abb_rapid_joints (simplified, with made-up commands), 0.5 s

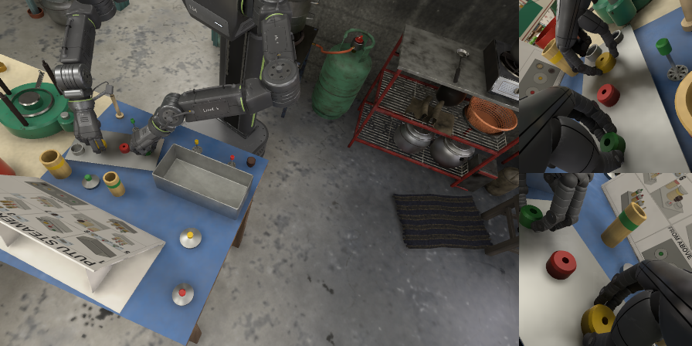R joints 79 8 -91 53 90 -44 -12, 646 43 25, 0 0 -100, 59 81 0, 27, tips 13 17 104, 20 55 105, 6 58 105, -8 34 48, -18 33 44. L joints 88 48 -107 98 71 -37 23, 568 158 26, 0 0 -100, -80 59 0, 16, tips 13 -26 104, 20 -55 105, 6 -55 105, -9 -36 47, -18 -35 42. Torso joints 634. Base. Camera 844 679 805, -48 -23 -84, -60 79 14
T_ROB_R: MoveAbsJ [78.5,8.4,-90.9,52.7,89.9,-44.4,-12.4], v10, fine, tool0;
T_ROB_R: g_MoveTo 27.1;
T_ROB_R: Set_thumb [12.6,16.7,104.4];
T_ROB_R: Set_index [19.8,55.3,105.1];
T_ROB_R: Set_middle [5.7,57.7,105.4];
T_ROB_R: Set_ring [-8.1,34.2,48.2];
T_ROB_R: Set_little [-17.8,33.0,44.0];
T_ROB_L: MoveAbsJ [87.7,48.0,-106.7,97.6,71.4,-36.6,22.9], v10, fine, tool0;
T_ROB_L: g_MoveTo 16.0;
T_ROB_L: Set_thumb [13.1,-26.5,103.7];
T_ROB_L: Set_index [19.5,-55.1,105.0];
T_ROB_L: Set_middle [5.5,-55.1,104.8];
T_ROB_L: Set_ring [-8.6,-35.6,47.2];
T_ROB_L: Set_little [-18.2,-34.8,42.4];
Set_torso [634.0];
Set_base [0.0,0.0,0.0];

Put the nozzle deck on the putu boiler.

T_ROB_R: MoveAbsJ [81.1,9.3,-92.4,54.8,91.3,-45.0,-10.7], v40, fine, tool0;
T_ROB_R: g_MoveTo 12.0;
T_ROB_R: Set_thumb [15.6,46.9,94.3];
T_ROB_R: Set_index [17.9,41.4,100.2];
T_ROB_R: Set_middle [4.6,41.8,98.6];
T_ROB_R: Set_ring [-8.1,34.6,47.8];
T_ROB_R: Set_little [-17.8,34.0,42.9];
T_ROB_L: MoveAbsJ [89.3,48.7,-105.9,98.7,73.0,-38.4,22.3], v40, fine, tool0;
T_ROB_L: g_MoveTo 0.3;
T_ROB_L: Set_thumb [15.8,-50.6,92.6];
T_ROB_L: Set_index [17.6,-42.0,100.0];
T_ROB_L: Set_middle [4.9,-41.9,98.7];
T_ROB_L: Set_ring [-8.9,-35.0,47.1];
T_ROB_L: Set_little [-17.9,-34.8,42.3];
